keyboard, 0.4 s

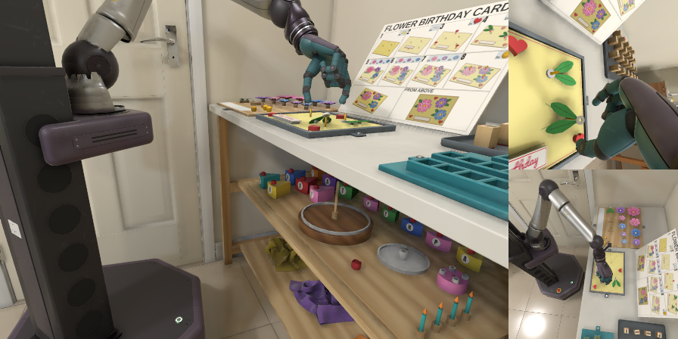R 155 50 653, -15 89 -42, 94 0 -33, 39, tips 15 10 124, 15 84 125, 7 44 75, -10 40 66, -22 39 60. Base. Camera 901, 0 31 95, 100 0 0

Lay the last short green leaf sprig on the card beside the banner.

> a1 s1 k6 q14 x1
